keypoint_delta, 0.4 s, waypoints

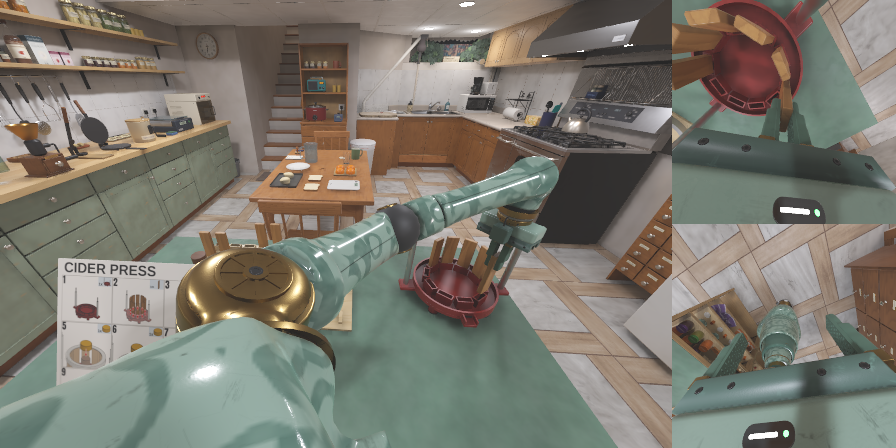R 346 283 -392, -1 100 1, -28 1 -96, 110. L 380 378 448, -1 100 -1, 53 0 -85, 11. Base. Head 72 31. Camera 553, 0 51 86, 100 0 0

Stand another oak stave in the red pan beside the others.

R499500500 L501512500495500509507500491 B500500500
